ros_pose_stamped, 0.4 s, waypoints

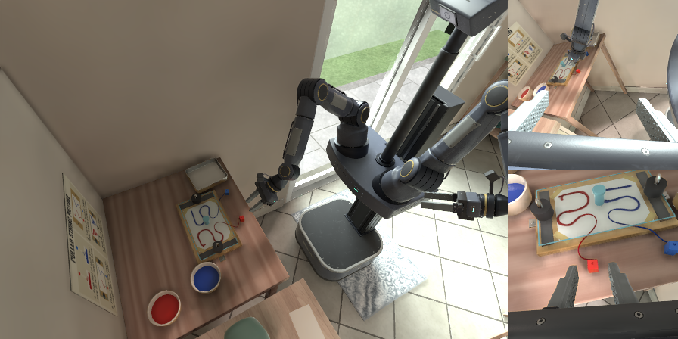R 650 -41 943, 70 -6 -72, -9 -100 0, 38. L 215 316 1213, 56 -71 -44, -80 -32 -51, 110. Base. Camera 896 501 1891, -27 -58 -77, -91 41 2
right_pose: {position: {x: 0.6503, y: -0.0406, z: 0.9425}, orientation: {x: 0.925, y: -0.042, z: 0.376, w: 0.017}}
right_gripper: {position: 0.0376}
left_pose: {position: {x: 0.2150, y: 0.3161, z: 1.2127}, orientation: {x: 0.620, y: -0.578, z: 0.525, w: 0.080}}
left_gripper: {position: 0.1100}
base: {forward: 0.0000, left: 0.0000, turn_left: 0.000}

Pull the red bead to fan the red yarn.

right_pose: {position: {x: 0.6748, y: -0.0408, z: 0.9410}, orientation: {x: 0.924, y: -0.031, z: 0.381, w: 0.012}}
left_pose: {position: {x: 0.2148, y: 0.3162, z: 1.2126}, orientation: {x: 0.619, y: -0.578, z: 0.526, w: 0.079}}
base: {forward: 0.0002, left: 0.0001, turn_left: 0.000}
